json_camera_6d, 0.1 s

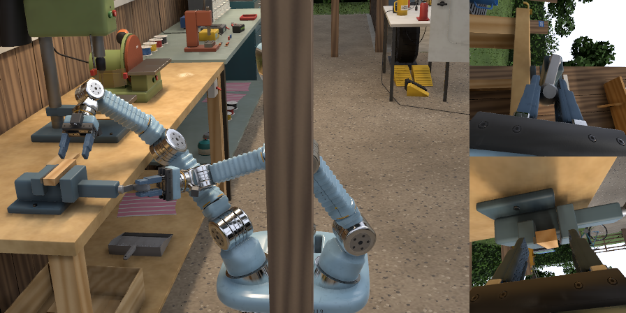R -477 -9 1851, -9 86 -51, 99 1 -16, 62. L -271 91 1810, -78 12 -62, -1 -99 -17, 26. Camera 1636, -4 -93 -35
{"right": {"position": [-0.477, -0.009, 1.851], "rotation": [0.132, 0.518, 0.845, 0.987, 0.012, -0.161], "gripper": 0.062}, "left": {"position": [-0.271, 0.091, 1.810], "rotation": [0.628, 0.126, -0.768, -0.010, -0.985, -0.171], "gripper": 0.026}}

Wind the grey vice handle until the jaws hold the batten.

{"right": {"position": [-0.462, -0.031, 1.881], "rotation": [0.130, 0.519, 0.845, 0.987, 0.011, -0.159], "gripper": 0.062}, "left": {"position": [-0.274, 0.140, 1.796], "rotation": [0.629, 0.135, -0.766, -0.015, -0.983, -0.186], "gripper": 0.000}}
